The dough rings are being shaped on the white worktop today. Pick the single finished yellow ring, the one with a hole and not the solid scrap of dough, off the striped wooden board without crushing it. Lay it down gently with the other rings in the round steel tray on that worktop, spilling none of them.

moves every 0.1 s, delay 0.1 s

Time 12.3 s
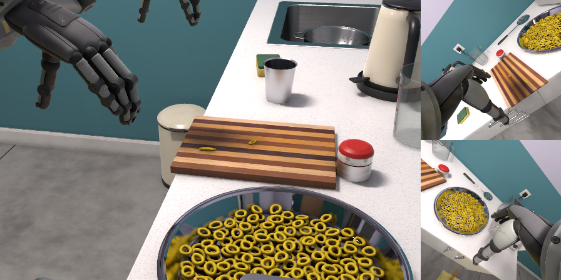C530 R468557367500600500598500480080t513490603i518589604m503590605r489590602l476588586e415534300 L480566478500600500402500519081t513510603i518411604m503410605r489410602l476412586e423568538

hold
Lm500501500
Li498500500m500516499r500509501l500502501
Li497500500m500537488r500536496l502520506
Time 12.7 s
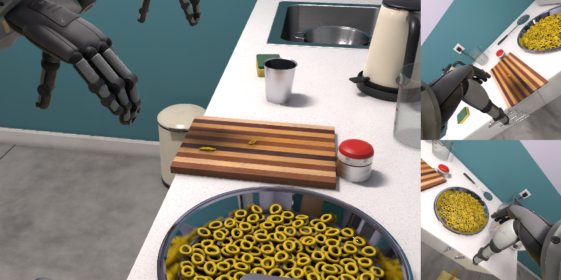C530 R468557367500600500598500480080t513490603i518589604m503590605r489590602l476588586e415534300 L480566478500600500402500519081t513510603i517411604m503414605r490412602l477413586e423568538

Li496500500m501548468r502554473l505545497
Li497500500m502537463r502545457l506552474
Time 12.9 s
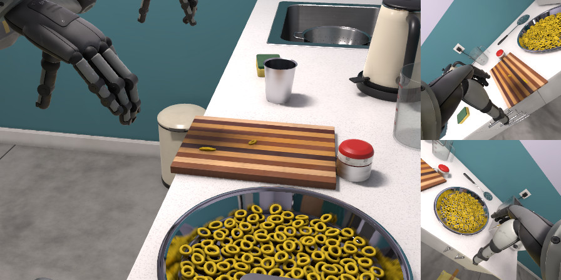C530 R468557367500600500598500480080t513490603i518589604m503590605r489590602l476588586e415534300 L480566478500600500402500519069t513510603i515411604m504447594r489445597l478433591e423568538

Lm502517472r502522461l504534460
Li499500500l502512467
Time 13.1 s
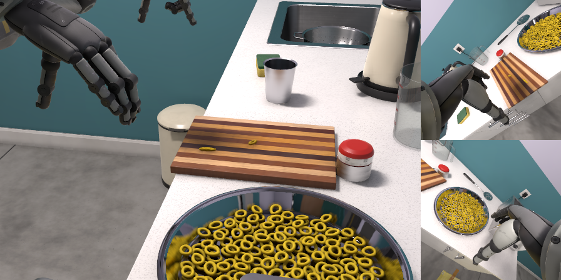C530 R468557367500600500598500480080t513490603i518589604m503590605r489590602l476588586e415534300 L480566478500600500402500519061t513510603i513411604m505463567r491467561l482468559e423568538

Lm500501494
Li500501500m500500496r500499496
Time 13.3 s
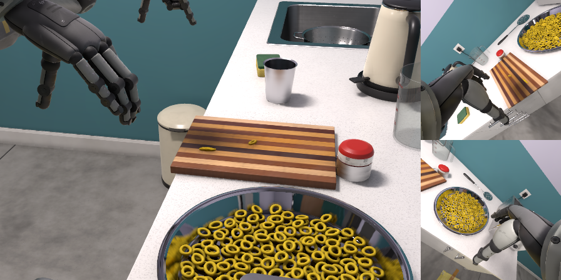C530 R468557367500600500598500480080t513490603i518589604m503590605r489590602l476588586e415534300 L480566478500600500402500519060t513511603i513411604m505464565r491467559l482468552e423568538

L505505498500503500500t500497501i500504501l500500498
L512513495500507500500t500493501i500507501
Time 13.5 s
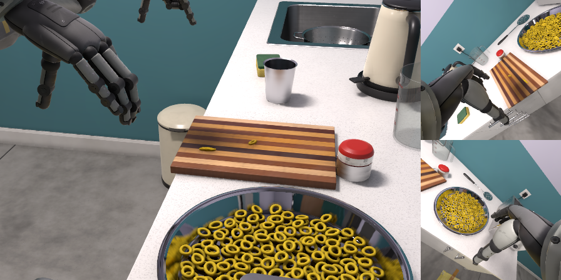C530 R468557367500600500598500480080t513490603i518589604m503590605r489590602l476588586e415534300 L482568478500600500403500522058t513509604i513414605m505463563r491466556l482468550e424568538

L522523491500510500500t500491499i500509497r500500499
L531532488500512500500t500489494i500510492
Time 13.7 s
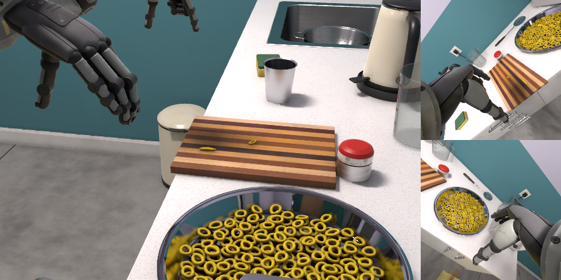C530 R468557367500600500598500480080t513490603i518589604m503590605r489590602l476588586e415534300 L486572476500600500404500528050t513504604i513419605m505463563r491466556l482468550e425570538

L536538486500512500500t500489489i500510488
L537539486500512500500t500489488i500509489
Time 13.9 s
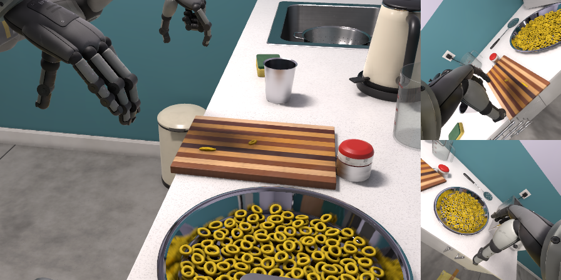C530 R469557367500600500598500480080t513490603i518589604m503590605r489590602l476588586e415535300 L493580473499600500407499537039t513497599i513427598m505463563r491466556l482468550e429575535

L536538486500513499500t500490491i500510494
L536538485500513499500t501490496i501510498
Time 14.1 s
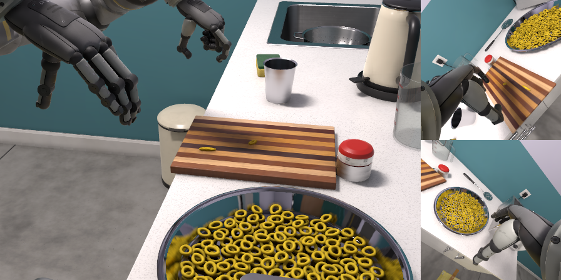C530 R468557367500600500598500480080t513490603i518589604m503590605r489590602l476588586e415534300 L503590470500600500412500548028t513489591i513434592m505463563r491466556l482468550e434581532

L535539486500513500500t501490498i501510499
L534540486500513500500t501495500i501505500
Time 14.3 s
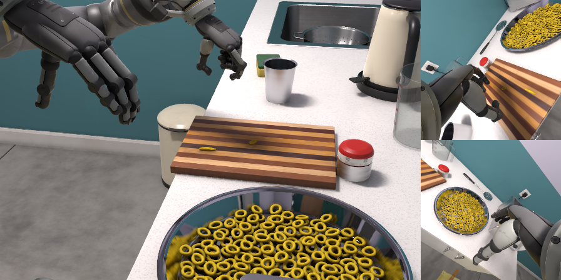C530 R468557367500600500598500480080t513490603i518589604m503590605r489590602l476588586e415534300 L509597467499600500416499555021t514485591i514439592m505463563r491466556l482468550e438587527

L530539488500513499500i500504500
L526536490500513499500i500502500
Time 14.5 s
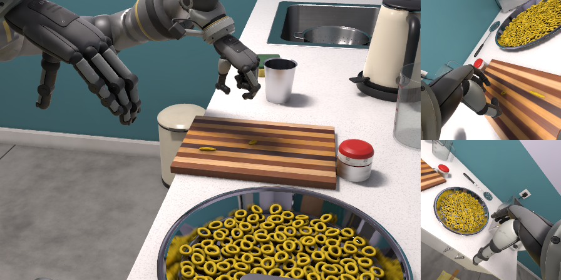C530 R469557367500600500598500480080t513490603i518589604m503590605r489590602l476588586e415534300 L516605464499600500422499563017t514482591i514441592m505463563r491466556l482468550e441592523

L519528493500511499500
L511518495500508499500t500497499
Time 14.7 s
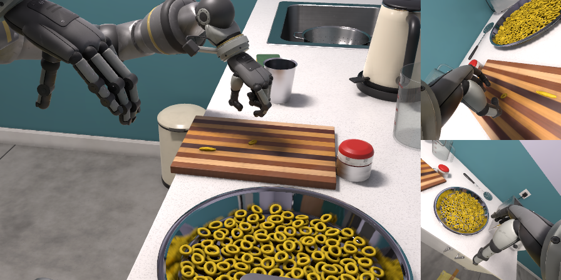C530 R469557367500600500598500480080t513490603i518589604m503590605r489590602l476588586e415534300 L521613463500600500429500570017t514482591i514442591m505463563r491466556l482468550e444595520

L505509498500505500500t500498499i501503499
L502503499500502500500t500493497i501508497m500500498r500500498l500499498
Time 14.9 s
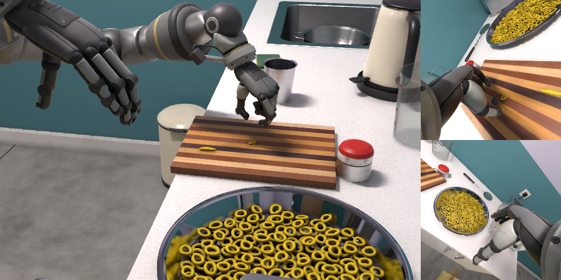C530 R468557367500600500598500480080t513490603i518589604m503590605r489590602l476588586e415534300 L522614462500600500431500573014t514480590i515444591m505463563r491466556l482468550e444596518

Lt500498500i500500501m499500500r500500499l500499500
L500500500i499497501m500500501r501500500l500500501
